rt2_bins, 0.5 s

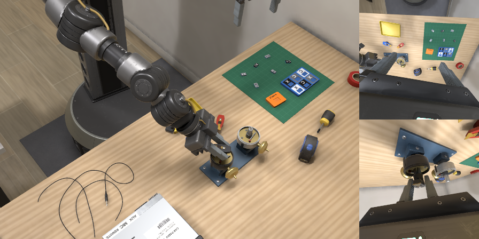R 817 0 103, 47 55 -70, -75 66 1, 28. L 616 209 343, 0 0 -100, 0 100 0, 110. Camera 1250 -421 1001, -51 33 -79, 51 86 3

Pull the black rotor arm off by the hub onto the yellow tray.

0 128 128 135 128 128 128 255 128 128 128 128 128 128 0
